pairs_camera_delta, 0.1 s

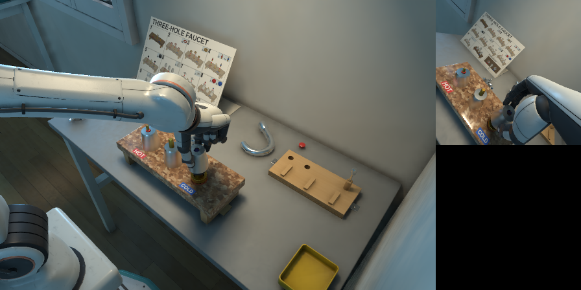R -54 19 825, 0 71 70, 40 -64 66, 44, tips 21 33 177, 34 98 178, 8 98 177, -14 61 80, -31 60 72. Base. Camera 777, -1 -71 -70

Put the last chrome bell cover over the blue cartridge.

position x=-1 y=+6 z=+6 rotation rx=+0.1 ry=+0.2 rz=-0.2 grip=-14 thumb thumb_x=+1 thumb_y=+15 thumb_z=-3 index index_x=-1 index_y=-9 index_z=-2 middle middle_x=+0 middle_y=-6 middle_z=-2 ring ring_x=+0 ring_y=+0 ring_z=+0 little little_x=+1 little_y=+0 little_z=+0 | base forward=+0 left=+0 turn_left=+0.0
